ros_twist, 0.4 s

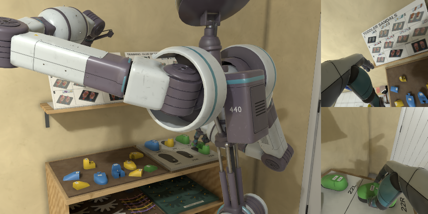R 469 -640 66, 45 -17 -88, -35 -94 0, 28, tips 22 24 153, 22 90 155, 9 55 79. L 648 67 520, 0 0 -100, -100 0 0, 119, tips 22 14 152, 30 -130 154, 6 -130 154. Camera -485 877 688, 63 -75 -22, -77 -64 0

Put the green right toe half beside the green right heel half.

right_twist: {linear: {x: -0.001, y: 0.002, z: -0.020}, angular: {x: 0.00, y: 0.00, z: 0.00}}
right_gripper: {position: 0.013}
right_thumb: {thumb_x: 0.000, thumb_y: 0.000, thumb_z: 0.000}
right_index: {index_x: 0.000, index_y: 0.000, index_z: 0.000}
right_middle: {middle_x: 0.000, middle_y: 0.000, middle_z: 0.000}
left_twist: {linear: {x: 0.000, y: 0.000, z: 0.000}, angular: {x: 0.00, y: 0.00, z: 0.00}}
left_gripper: {position: 0.119}
left_thumb: {thumb_x: 0.000, thumb_y: 0.000, thumb_z: 0.000}
left_index: {index_x: 0.000, index_y: 0.000, index_z: 0.000}
left_middle: {middle_x: 0.000, middle_y: 0.000, middle_z: 0.000}
